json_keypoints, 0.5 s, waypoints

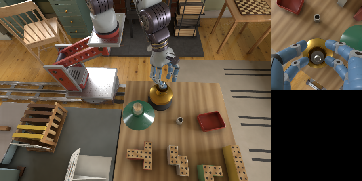R 641 -470 208, 25 -32 -92, -79 -62 0, 32, tips 18 -25 147, 18 24 147, -18 24 147, -18 -24 147. Base. Camera 567 -815 702, -9 51 -86, 100 7 -6
{"arm": {"points": [611.6, -432.5, 317.9, 661.7, -454.2, 207.9, 620.4, -486.5, 207.9], "thumb": [18.1, -24.6, 147.1], "index": [18.4, 23.9, 146.8], "middle": [-18.4, 23.9, 146.8], "ring": [-18.4, -24.1, 146.7]}, "base": [0.0, 0.0, 0.000]}

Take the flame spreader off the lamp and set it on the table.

{"arm": {"points": [611.5, -432.6, 299.8, 654.0, -460.5, 189.9, 628.0, -480.7, 189.9], "thumb": [18.1, -12.8, 147.1], "index": [18.4, 14.8, 146.8], "middle": [-18.4, 13.8, 146.8], "ring": [-18.4, -14.9, 146.7]}}
